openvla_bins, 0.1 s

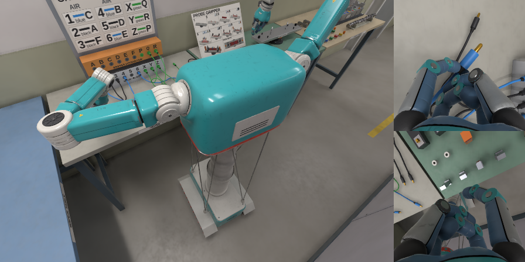R 328 -558 1067, -16 51 85, 72 65 -25, 0, tips 0 18 95, 15 0 123, 0 -16 67, -15 0 123. L -490 -117 923, -52 44 73, -83 -47 -30, 0, tips 0 -18 95, 7 0 120, 0 16 67, -9 0 120. Base. Camera 1597, 1 -62 -78

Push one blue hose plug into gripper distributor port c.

128 128 128 128 128 128 0 128 128 128 128 128 128 128 128 128 128 128 128 133 113 125 128 137 142 0 128 128 128 128 128 128 128 128 128 128 128 128 128 128 128
